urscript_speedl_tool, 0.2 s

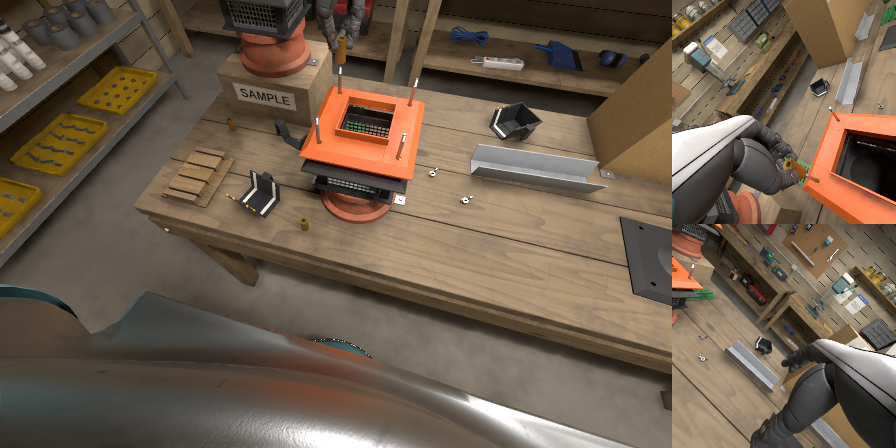R 457 192 155, 2 99 10, 19 -10 98, 95, tips 15 -8 124, 24 101 126, 7 102 125. L 6 219 447, 0 100 -1, -71 -1 -70, 8, tips 14 -34 124, 25 -58 127, 7 -56 126. Base. Camera 514, 0 88 47, 100 0 0

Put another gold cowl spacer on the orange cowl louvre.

speedl(in_tool([0.000, 0.000, 0.000, 0.00, 0.00, 0.00]), a=5) # right
rq_move(3) # right
set_thumb([0.000, 0.000, 0.000]) # right
set_index([0.000, 0.000, 0.000]) # right
set_middle([0.000, 0.000, 0.000]) # right
speedl(in_tool([-0.006, -0.002, 0.016, 0.19, 0.07, 0.01]), a=5) # left
rq_move(255) # left
set_thumb([0.000, 0.000, 0.000]) # left
set_index([0.000, 0.000, 0.000]) # left
set_middle([0.000, 0.000, 0.000]) # left
set_base([0.000, 0.000, 0.00])
